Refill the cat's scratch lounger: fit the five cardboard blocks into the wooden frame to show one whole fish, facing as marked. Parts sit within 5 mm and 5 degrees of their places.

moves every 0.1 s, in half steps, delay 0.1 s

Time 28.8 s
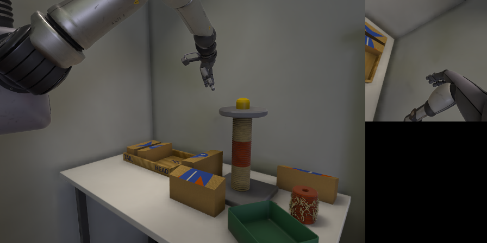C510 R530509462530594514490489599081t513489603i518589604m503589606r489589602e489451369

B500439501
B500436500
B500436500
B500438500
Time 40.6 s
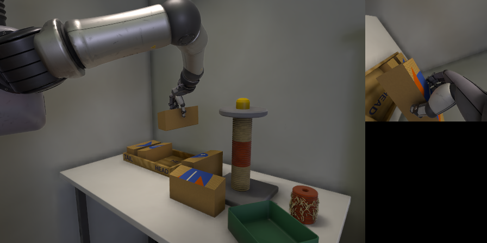C510 R497536469508596527437484576050t513508605i518570605m504571605r489572602e500474370

R443614540502478496500
R444610538502480498500i500493500
R452596531502482498500
R462580525502486498500i499492499
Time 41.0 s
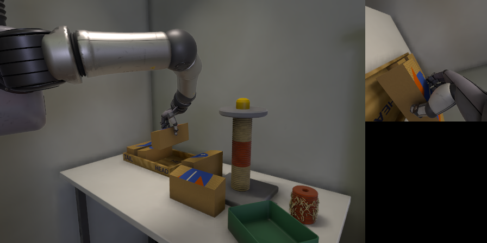C510 R488556476506596528427485567050t513508604i518571606m504571606r489572602e499486381

R475550516502490498500t500517498m500495499
R486526507
Ri500492500
Rt500516498m500496499
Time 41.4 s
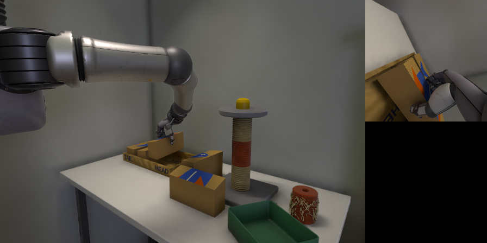C510 R484564479505595529424485563050t513508604i518570605m504571605r489572602e497494386

hold
hold
R498512498500500498500t500517498i500491499
R498526498500500496500
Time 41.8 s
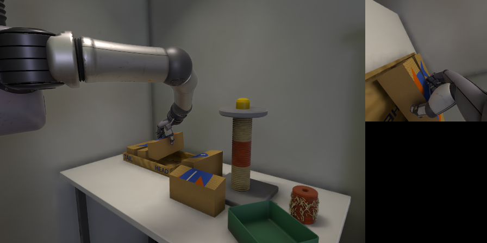C510 R484565479505595529424485563050t513508604i518571606m504571605r489572602e497495386

R494528494
R491520493498500500500
R496516494492500507500
R500518500489500511500
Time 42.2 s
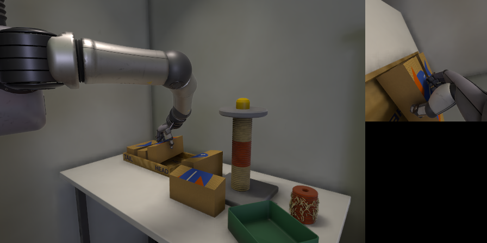C510 R483569478506596529423486563050t513508604i518570605m504571605r489572602e496497387

R502522506491500509500
R502524506492500507500
R500522504t500516499i500492500m500496500
R498516502
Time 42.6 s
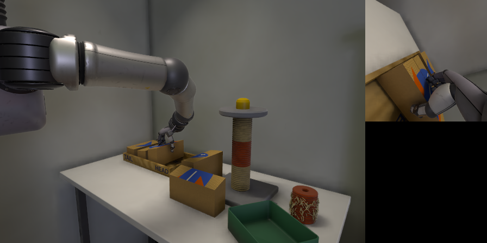C510 R484573479501597523424486564050t512508604i518570605m504571605r489572602e494500389

R498510500
Rt501519497i499490499m500495499
Rt501523496i499488499m500494499r500496500
R498498500t501524496m500493499
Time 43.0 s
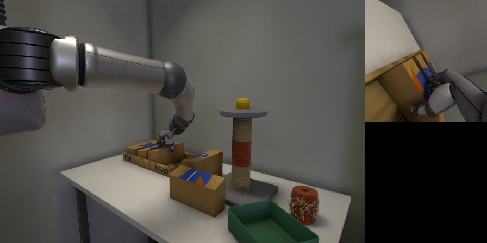C510 R484575479501597523424486564050t512508605i518570605m504571605r489572602e493502390

Rt501523496m500494499
Rt501519497i500490499m500495499
Rt500510499i500495500m500497500r500498500
R498496498t499500500i500499500m500499500r501500500
